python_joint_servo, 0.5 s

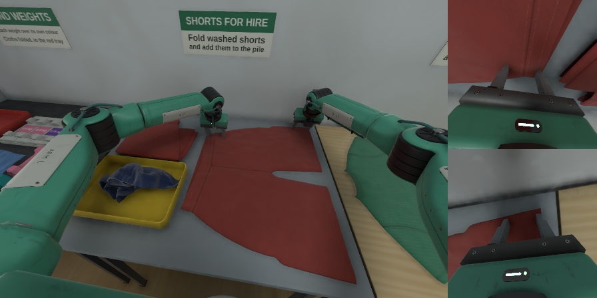R joints 86 18 -101 39 -92 57 -157, 892 -245 818, 40 1 -92, 2 -100 0, 59. L joints 84 23 -92 67 -104 73 -133, 778 146 817, 25 0 -97, -2 100 0, 59. Torso joints 547. Base. Head 9 43. Camera 139 12 1343, 72 11 -69, 15 -99 0
right.servo_j([1.501, 0.315, -1.754, 0.676, -1.610, 0.999, -2.741])
right.gripper.move(0.059)
left.servo_j([1.461, 0.401, -1.607, 1.168, -1.824, 1.278, -2.314])
left.gripper.move(0.059)
torso.move(0.547)
base.move(0.000, 0.000, 0.000)
head.move(0.149, 0.753)

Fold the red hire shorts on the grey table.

right.servo_j([1.494, 0.309, -1.753, 0.662, -1.608, 0.995, -2.750])
left.servo_j([1.454, 0.397, -1.609, 1.158, -1.825, 1.270, -2.318])
